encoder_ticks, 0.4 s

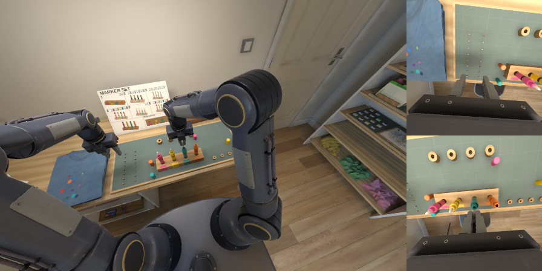R joints -44 39 -22 96 -5 56 28, 442 -28 202, 0 0 -100, 1 -100 0, 6. L joints -4 26 -14 96 -16 57 0, 470 296 200, 0 -1 -100, 1 -100 1, 40. Torso joints 552. Base. Camera 45 -20 758, 59 -17 -79, -28 -96 0
1547,2493,1795,3139,1990,2685,2369,6,2006,2339,1890,3137,1863,2700,2053,40,552,0,0,2048

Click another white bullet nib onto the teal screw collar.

1555,2510,1797,3150,1992,2656,2367,0,2006,2339,1890,3138,1863,2700,2053,40,552,0,0,2048
